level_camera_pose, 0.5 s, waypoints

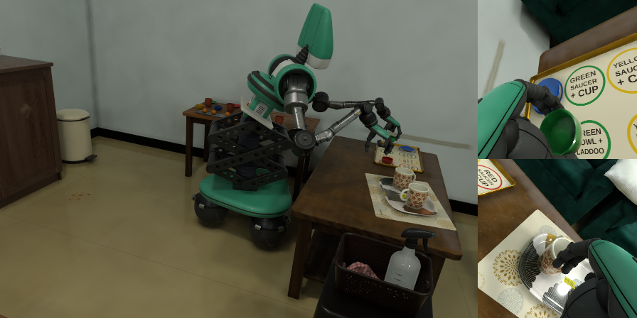R 684 553 1579, 0 100 1, 99 0 -10, 71, tips 15 3 124, 24 89 125, 7 89 125, -10 41 66, -22 39 59. L 944 628 2038, 0 100 2, -100 0 0, 51, tips 15 -14 124, 25 -80 126, 6 -81 126, -10 -42 57, -22 -41 53. Base. Camera 1183, 3 38 93, 100 -8 0
R671638645500600501599500490071t500500500i500500500m500500500r500500500l500500500 L736657759500600502400500500051t500500500i500500500m500500500r500500500l500500500 B500500500

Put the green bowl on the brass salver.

R671638645500600501599500490070l501499500 L735668759500600502400500500036t500493499i500503500m500505499
